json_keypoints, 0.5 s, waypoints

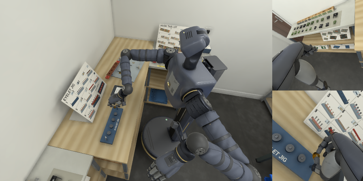R 514 -49 103, -1 0 -100, 98 -20 -1, 3, tips 17 33 107, 19 57 108, 6 44 68, -10 41 60, -21 40 54. L 328 442 316, 0 0 -100, -97 -26 0, 96, tips 15 12 123, 21 -106 124, 4 -106 125, -13 -107 122, -28 -104 102. Base. Camera 475 560 990, -13 -64 -76, -98 17 2
{"right": {"points": [514.9, -48.3, 222.8, 503.0, -46.3, 102.8, 525.1, -50.8, 102.7], "thumb": [17.4, 32.9, 106.7], "index": [18.7, 57.4, 108.4], "middle": [6.5, 43.5, 67.7], "ring": [-9.7, 41.0, 60.1], "little": [-21.5, 39.9, 54.3]}, "left": {"points": [327.9, 442.0, 436.2, 271.7, 427.3, 316.2, 383.8, 457.1, 316.1], "thumb": [15.1, 12.0, 123.1], "index": [21.1, -105.7, 124.2], "middle": [4.0, -106.2, 125.3], "ring": [-12.6, -106.9, 121.5], "little": [-28.2, -104.4, 102.2]}, "base": [0.0, 0.0, 0.000]}

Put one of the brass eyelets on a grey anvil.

{"right": {"points": [555.4, 63.9, 218.4, 545.7, 65.5, 98.4, 565.5, 63.4, 98.4], "thumb": [17.4, 36.0, 104.7], "index": [19.7, 52.4, 105.4], "middle": [6.5, 44.5, 66.2], "ring": [-9.7, 42.0, 58.6], "little": [-21.5, 40.9, 53.3]}, "left": {"points": [327.6, 441.9, 435.9, 271.3, 427.1, 316.0, 383.4, 456.8, 315.8]}}
